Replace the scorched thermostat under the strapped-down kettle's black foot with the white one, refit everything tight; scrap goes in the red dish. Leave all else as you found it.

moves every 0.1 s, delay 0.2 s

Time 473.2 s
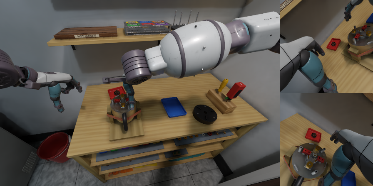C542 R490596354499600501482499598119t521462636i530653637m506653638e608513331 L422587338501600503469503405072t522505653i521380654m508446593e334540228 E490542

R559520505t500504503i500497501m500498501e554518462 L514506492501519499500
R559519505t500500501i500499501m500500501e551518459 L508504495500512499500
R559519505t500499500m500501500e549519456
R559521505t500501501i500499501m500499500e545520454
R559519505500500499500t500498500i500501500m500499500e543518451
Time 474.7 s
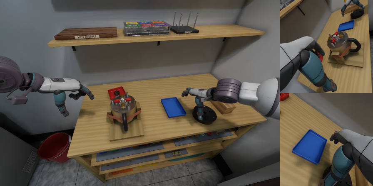C542 R582627363500600500482500598119t522463638i530652639m506652639e670540263 L431591334503600504434506425072t522505653i521380654m508446593e334541229 E490542

R543514504
R536512503
R523507502
R510503501
hold
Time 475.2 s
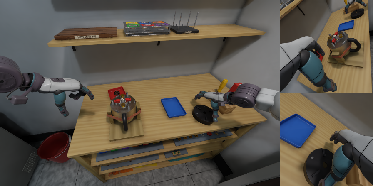C542 R607636366500600500481500598119t522463638i530652639m506652639e673543250 L431591334503600504434506425072t522505653i521380654m508446593e334541229 E490542

hold
hold
R500500500
R500503499
R497512497
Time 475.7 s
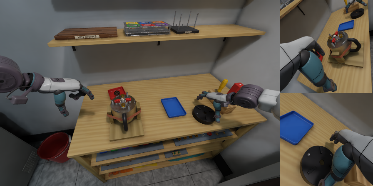C542 R610636366500600500482500598119t522463638i530652639m506652639e673544249 L431591334503600504434505425072t522505653i521380654m508446593e334541229 E490542

R495521496499501500500
R497525497
R499522499
R500513500
hold
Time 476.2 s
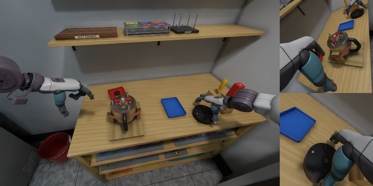C542 R608644365500600499483501598119t522463638i530652639m506652639e673543252 L431591334503600504434505425072t522505653i521380654m508446593e334541229 E490542

hold
hold
Rt500503502i500496503m500497502
Rt500507504i500493506m500494505
Rt500510506i500490508m500491508
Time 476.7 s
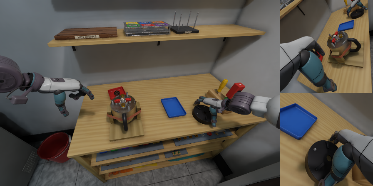C542 R608647365500600499482501598119t522463638i530652639m506652639e672544253 L431591334503600504434505425072t522505653i521380654m508446593e334541229 E490542

Rt500510506i500489508m500490508
Ri500488507m500489507
Rt500494498i500490506m500488507
Rt500489493i500498500m500488505
Rt500500499i500494502m500500499
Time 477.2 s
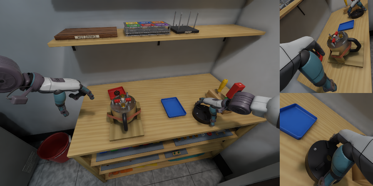C542 R608647365500600499482501598119t521474645i530640648m506640649e672544253 L431591334503600504434505425072t522505653i521380654m508446593e334541229 E490542

Rt500504501i500495501
Rt500507503i500495502m500504498
hold
Ri500495502
Rt500503501i500493503m500498501
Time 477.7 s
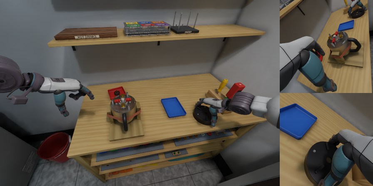C542 R608647365500600499483501598119t521470642i530635651m506636651e672544253 L431591334503600504434505425072t522505653i521380654m508446593e334541229 E490542

R500500500t500503501i500492503m500498501
R500499500t500504501i500491503m500498501
R500497500i499490504m500498501
R500494501t499503502i499489504
R500491501t499503502i499487504m500498501
R499487500t499504502m500498500
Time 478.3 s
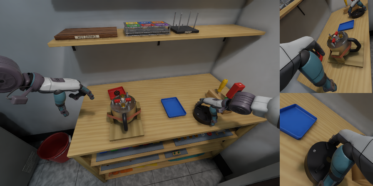C542 R608646365500600500483500598119t522475644i530635651m506633652e672544253 L431591334503600504434505425072t522505653i521380654m508446593e334541229 E490542

R495484499
R484483499t500507502i499488504m500498500
R471482499
R457479498t500508502i499486504m500497500
R449475497
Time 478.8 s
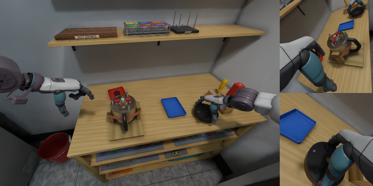C542 R606639365500600499483500598119t521474645i530634652m506632652e673543251 L431591334503600504434505425072t522505653i521380654m508446593e334541229 E490542

R445473496t499509503i499483505m500496501
R443472496
R443472496e488490538
R443472497t499510503i499481505m500495501
R443471497
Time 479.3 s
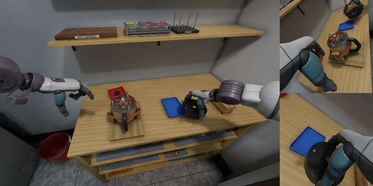C542 R580627363500600500483500598119t522476645i530635651m506632652e669541264 L431591334503600504434505425072t522505653i521380654m508446593e334541229 E490542

R443472496t499511503i499479505m501494501
R443472496e475483547
R443472496t499513503i499479505m501493501e470479549
R443471497
R443472496t498514504i499478506m500492501
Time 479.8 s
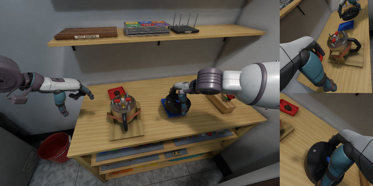C542 R551612360500600499483501598119t522476646i530634651m506632653e659534286 L431591333503600504434505425072t522505653i521380654m508446593e334541229 E490542

R443472496t498514504i499476506m500491501e459480546
R442474496e455477545
R441478496e450479544
R439484496e444482543
R438493496e442487541
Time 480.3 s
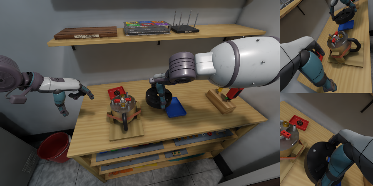C542 R521597358500600499483501599119t522477647i531635651m506632653e639523311 L431591333503600504434505425072t522505653i521380654m508446593e334541229 E490542

R437496496e439490538
R439500495e438495534
R444500495e445495527
R456497497t498513503i498476506m500490502e456496519
R471499498e470497511
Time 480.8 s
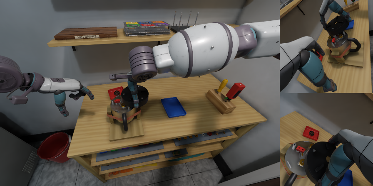C542 R489594355501600499483501598119t522477647i531635651m506632653e608517331 L431592333503600504434505425072t522505653i521380654m508446593e334541229 E490542

R487503498e487503506
Rt498512502i499475506
R502505498499500500500
hold
hold
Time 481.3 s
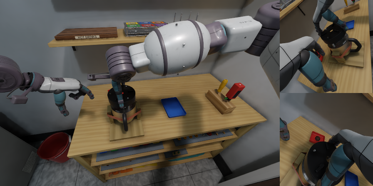C542 R476594354500600499483501598119t522477647i530635651m506632653e594516337 L431592334503600504434505425072t522505653i521380654m508446593e334541229 E490542

hold
R500507501502500499500i499474506m501490501
R500514502503501499500
R500520501
R500519500501500499500e496507503
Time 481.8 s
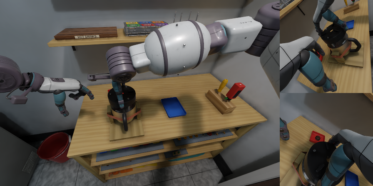C542 R476594354501600500483500598119t522477646i530634651m506632653e593516337 L431591334503600504434506425072t522505653i521380654m508446593e334541229 E490542

R500513500
hold
hold
hold
hold
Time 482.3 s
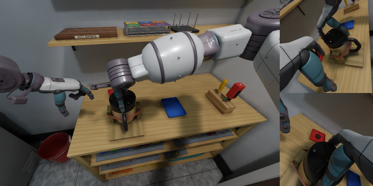C542 R476601355502600502483498599119t522476646i531634651m506632653e591520338 L431591333503600504434505425072t522505653i521380654m508446593e334541229 E490542

R500500500501500501500
hold
R500501500
R500501500
Rt498512503i498474506m500489502
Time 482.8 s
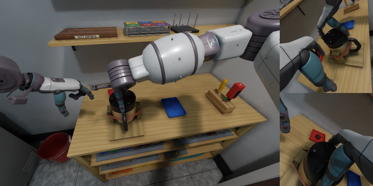C542 R476601355501600503483497599119t522476646i531634651m506632653e592520338 L431591333503600504434505425072t522505653i521380654m508446593e334541229 E490542

R500501500
hold
R500501500
hold
hold
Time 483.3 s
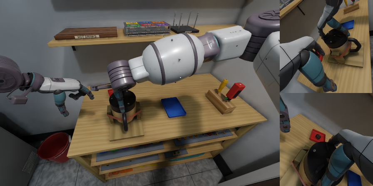C542 R476602355501600503483497599119t522476646i530634652m506631654e592521338 L431591334503600504434505425072t522505653i521380654m508446593e334541229 E490542

R500500500
hold
R500501500
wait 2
R500501500
R500502500
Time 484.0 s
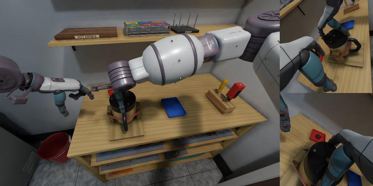C542 R476603355501600503483497599119t522476646i530634652m506631654e592521338 L431591334503600504434505425072t522505653i521380654m508446593e334541229 E490542

R500502500
R500502500
R500502500
R500502500
hold
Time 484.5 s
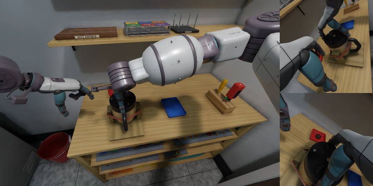C542 R476603355501600503483497599119t522476646i530634652m506631654e592522339 L431591334503600504434505425072t522505653i521380654m508446593e334541229 E490542

hold
R500501500t500507503i499487504m500495501
R500500500t500501500i500499500m500500501
Rt500500499i500501500m500501500
R500500500t500500499m500501499
Rt500499500i500499500
Rt499499500i500499500m500501499
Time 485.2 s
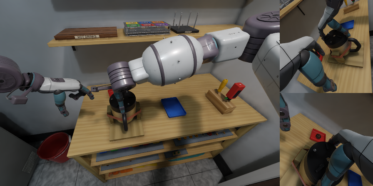C542 R476603355501600503483497599119t522475645i530636651m506633654e591522339 L431591334503600504434505425072t522505653i521380654m508446593e334541229 E490542

Rt505495497i500504497m500505497
Rt505491494i500512491m500512492
Rt499489490i500513489m500514490
Rt495495496i500508494m500510493
R500498500t495501500i500502498
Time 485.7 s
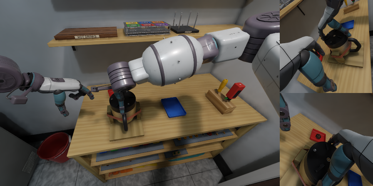C542 R476603355501600503483497599119t526469643i530641647m506638650e592522339 L431591334503600504434505425072t522505653i521380654m508446593e334541229 E490542

R500487500t498504503
R500476500t500504503e502483496
R500471500
R500474499t500502501
R500486499
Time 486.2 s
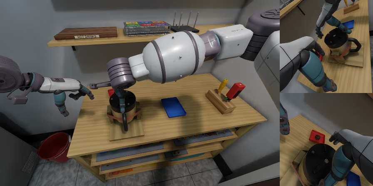C542 R476599355501600503483497599119t521466640i530648641m506648643e592519338 L431592334503600504434505425072t522505653i521380654m508446593e334541229 E490542

hold
hold
hold
hold
Rt500501502i500498503m500499501
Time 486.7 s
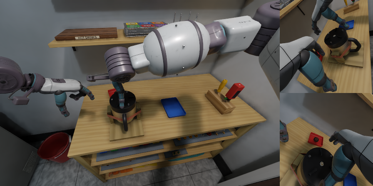C542 R476592355501600503483497599119t521468641i530648641m506648643e593516337 L431592334503600504434505425072t522505653i521380654m508446593e334542229 E490542

Rt501506505i500492507m500495504
Rt501512508i500486510m500489508
Rt500516508i500484509m500487509
Rt501513506i500488506m500487507
Ri500494503m500492504
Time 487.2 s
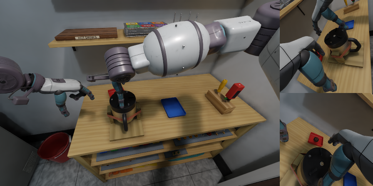C542 R476592355501600503483497599119t522476647i530638649m506641649e593516337 L431592334503600504434505425072t522505653i521380654m508446593e334542229 E490542

Rt500503501
hold
Rt499500500
R502500501t500507501i500499500m500498500 L499500501500499500500
R513498502t500511501i500496501m500494500 L495498503500493500500
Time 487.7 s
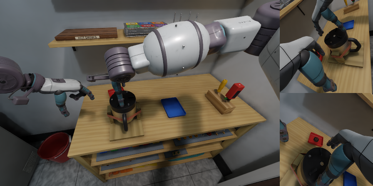C542 R476592355501600503483497599119t522486652i530630654m506631654e593516337 L430592334503600504434505425072t522505653i521380654m508446593e334542229 E490542

R527495504t500513501i500493501m500491500 L490495506499486500500
R543495506t500511501i500490501m500489501e545498481 L485493509498479500500
R554497507t500511500i500489500m500489500e552502475 L482491511498473500500
R561499508499501500500t500511500i500490500m500489500e560506469 L479491513498469501500e501497505
R563497509t500512500i500490500m500489500e561509463 L477488515499467501500
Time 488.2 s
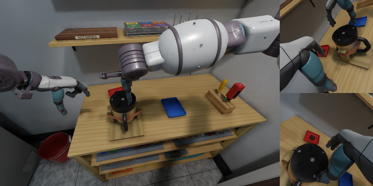C542 R489590357501600503483497598099t522501653i530620655m506620655e604515333 L426590336503600503453504412072t522505653i521380654m508446593e334540228 E490542

R564496510t500507500i500490500m500489500e560507458 L477488515499468502500
R565503508t500505500i500489500m500489500e558513455 L479493512498470501500
R565499509t500503500i500489500m500489500e555513451 L483493511499476501500
R565498509499500500500t500503500i500496500m500495500e551513449 L487494509499482501500
R565499509t500503500i500496500m500496500e546516448 L493497504499490502500
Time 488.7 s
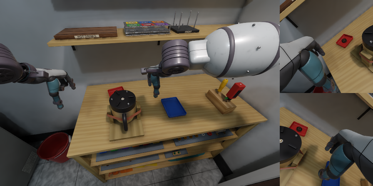C542 R521589361501600502484498599069t522514653i530603655m506603654e635519313 L414584343502600501506501400072t522505653i521380654m508446593e334538232 E490542

R565499509t500503500e541517447 L498499501
R565499509500501500500t500505500i500495500m500497500e536518447 L500500500
R565498509t499500500i500499500m500499500e531517449
R565499509t500501500
R564498509m500501500
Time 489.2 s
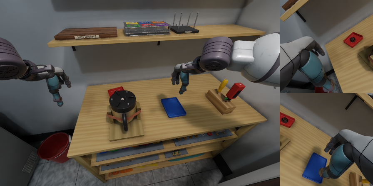C542 R555589367500600501484499599057t522519653i530596655m506597654e659528286 L411583345500600500518500402072t522505653i521380654m508446593e335538235 E490542

R565499509
R565499509499500500500
R565499509
R564498509
R564499509
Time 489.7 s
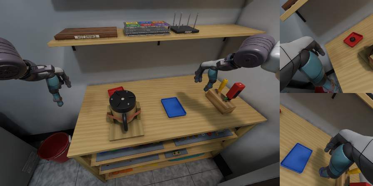C542 R589588371500600501484499599058t522519653i530597655m506597654e670537261 L411583345500600500518500402072t522505653i521380654m508446593e335538235 E490542

R564499509
R565499509500501500500e503509481
R564499509e502509485
R560499509e500507490
R554498508e500504493
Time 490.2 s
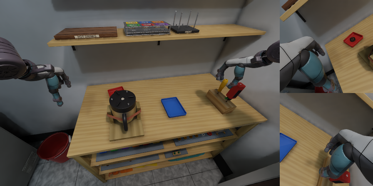C542 R623587376500600500484500599058t522519653i530597655m506597654e674541247 L411583344500600500518500402072t522505653i521380654m508446593e335537235 E490542

R547499506
R539500505
R524500503
R509499502
hold
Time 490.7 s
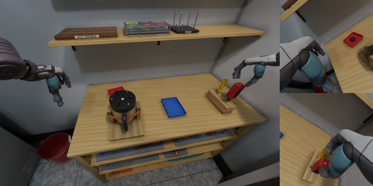C542 R647587380499600500485500599058t522519653i530597655m506597654e674544244 L411583345500600500518500402072t522505653i521380654m508446593e335538235 E490542

hold
hold
hold
R501511500499500500500
R501523500499499500500
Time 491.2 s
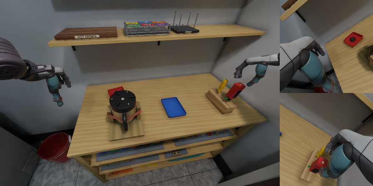C542 R648587380500600500485500599058t522519653i530597655m506597654e674544244 L411583345500600500518500402072t522505653i521380654m508446593e335538235 E490542

R501533500
R501536501
R501539500
R500537500
R500530499
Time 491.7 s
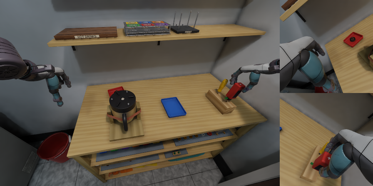C542 R649601380500600499484501599058t522519653i530597655m506597654e674544244 L411583345500600500518500402072t522505653i521380654m508446593e335538235 E490542

R500523499
R500513500
hold
hold
hold
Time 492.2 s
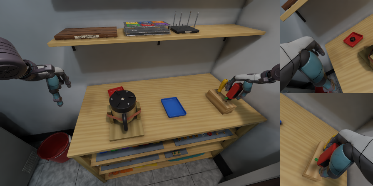C542 R649613380500600499484501599058t522519653i530597655m506597654e674543244 L411583344500600500518500402072t522505653i521380654m508446593e335538235 E490542

Rt500503500i500496500m500497500
Rt500505500i500495500m500495500
Ri500494500
Rt500504500i500494500m500495500
Rt500504500i500494500m500495500
Ri500494500m500495500
Rt500504500i500499500m500495500
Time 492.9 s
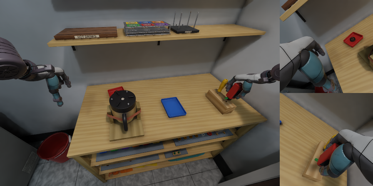C542 R649613380500600499484501599048t522523653i530591655m506592654e674543244 L411583345500600500518500402072t522505653i521380654m508446593e335538235 E490542

Rt499504500m500501500
Rt499504500
Rt499500500
Rt501512497i500488497m500492498
Rt502527492i499478494m500487497
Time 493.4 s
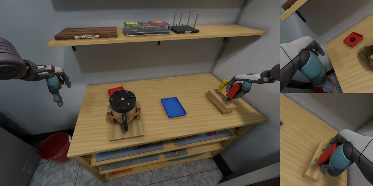C542 R649613380500600499484501599041t521528653i530589655m506590655e674543244 L411583344500600500518500402072t522505653i521380654m508446593e335538235 E490542

Rt504539486i499471491m500484495
hold
hold
hold
hold
hold
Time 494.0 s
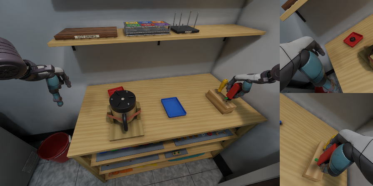C542 R649613380500600499484500599036t522531653i529587654m506587654e674543244 L411583344500600500518500402072t522505653i521380654m508446593e335538235 E490542

hold
Lt500505499i501493498m500498505
Lt498518495i503480492m498484528
Lt498529487i506471484m497443546
Lt502533480i507473483m497412536
Lt501523482i505483487m499418512
Lt500512488i503488490m501451495
Lm501476491
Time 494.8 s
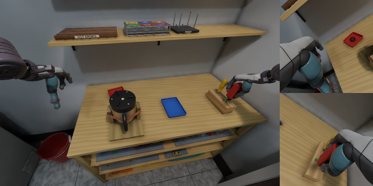C542 R649613380500600499484501599036t522531653i529587654m506587654e674543244 L411583344500600500518500402119t521532642i527352640m505396640e335538235 E490542

Lt500501498m500488495
R500498499 L502499500500500499500t500499500i500501502m500497501
R500490499e499504497 L513495504501500495500t500495504i500506506m500505506
R500479500 L527490508501501489500t500492509i500509509m500510510
R500468501t502537486 L541484511502501484500t500489510i500511510m500511510
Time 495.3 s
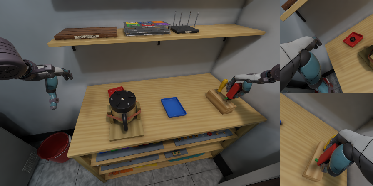C542 R649613380500600499484501599036t522531653i529587654m506587654e674543244 L412583344500600500518500402119t521544630i530341631m506341633e335538235 E490542

R499462500500499500500 L549481513503502480500t500489508i500511509m500512509
R495452500500498500500 L554481515503502478500t500489507i500512509m500512508e507501521
R488446500500497499500 L556481516503502478500i500512508m500512508
R470457499500492499500 L557480516503501477500t500495503i500512507m500511507
R452476496499486500500 L557481516503502477500t500497501i500511506m500511505
